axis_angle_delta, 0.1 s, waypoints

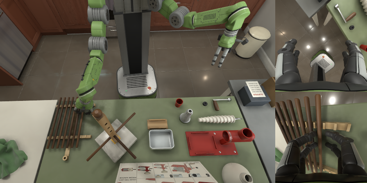R 567 -375 27, -3 -37 -93, 7 93 -37, 22, tips 19 -20 146, 18 19 146, -18 19 146, -18 -19 147. L 402 488 210, 15 13 -98, 71 -71 2, 126, tips 18 74 147, 18 -74 147, -18 -74 147, -18 74 147. Base. Camera 953 -60 854, -50 4 -86, 11 99 -2

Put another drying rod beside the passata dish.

right position: 0.0 0.0 0.0; rotation: 0.27 -0.03 0.96 0.6; gripper: 2.3; thumb: 0.0 0.1 0.1; index: 0.0 0.0 0.0; middle: 0.0 0.0 0.0; ring: 0.0 -0.1 0.0
left position: 0.0 0.0 0.0; rotation: 0.29 0.94 0.21 0.2
base: 0.0 0.0 0.0
